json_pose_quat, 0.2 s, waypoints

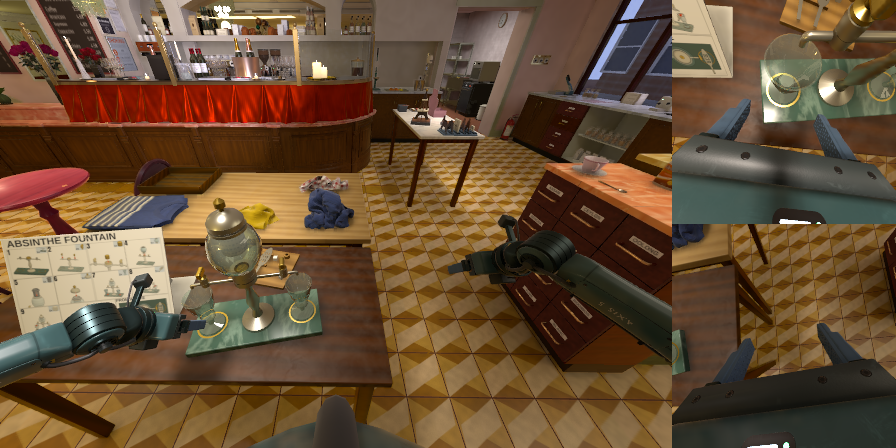R 531 -349 997, 58 5 -81, 9 -100 0, 89. L 431 379 912, 54 -3 -84, -9 -100 -2, 89. Base. Head 0 36. Camera 117 0 1439, 81 0 -59, 0 -100 0
{"right": {"position": [0.531, -0.349, 0.997], "rotation": [0.015, -0.951, -0.041, -0.307], "gripper": 0.089}, "left": {"position": [0.431, 0.379, 0.912], "rotation": [0.005, 0.958, -0.045, 0.283], "gripper": 0.089}, "base": [0.000, 0.000, 0.000], "head": [0.000, 0.629]}

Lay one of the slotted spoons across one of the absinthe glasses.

{"left": {"position": [0.431, 0.379, 0.916], "rotation": [0.004, 0.959, -0.041, 0.279], "gripper": 0.049}}
